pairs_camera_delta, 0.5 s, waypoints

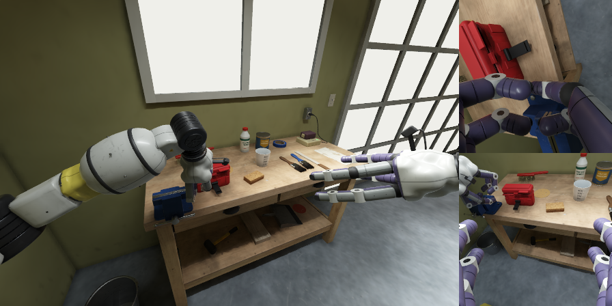R 344 72 555, -60 13 79, 77 -18 61, 202, tips 29 -117 235, 29 116 235, -29 116 235, -29 -116 235. L -115 140 759, 0 60 80, 0 80 -60, 0, tips 0 0 235, 29 -18 173, -29 -18 173, -29 18 173. Camera 592, 0 -90 -44

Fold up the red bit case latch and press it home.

R: position x=+0 y=+0 z=+0 rotation rx=+0.0 ry=-0.1 rz=+0.0 | L: position x=+59 y=+41 z=+58 rotation rx=-0.4 ry=+0.0 rz=+0.4 thumb thumb_x=+0 thumb_y=+0 thumb_z=+0 index index_x=+0 index_y=-1 index_z=+1 middle middle_x=+0 middle_y=+0 middle_z=+0 ring ring_x=+0 ring_y=+0 ring_z=+0
